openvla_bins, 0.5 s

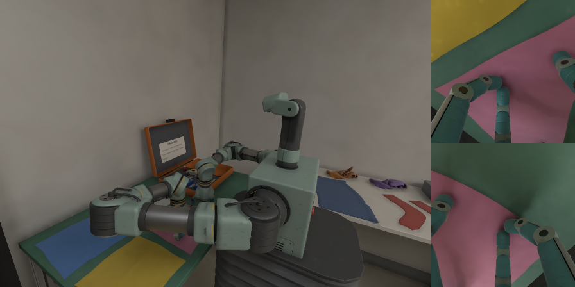R -55 341 978, -3 96 29, 85 18 -49, 48, tips 0 -76 147, 9 5 146, -9 5 147. L -154 382 822, -4 96 28, -85 -18 49, 48, tips 0 76 147, 9 -5 147, -9 -5 147. Base. Camera 622, 4 -96 -28

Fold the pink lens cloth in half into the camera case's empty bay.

128 129 128 128 128 128 87 128 128 128 128 128 128 128 128 128 128 131 129 128 128 128 87 128 128 128 128 128 128 128 128 128 128 128 128
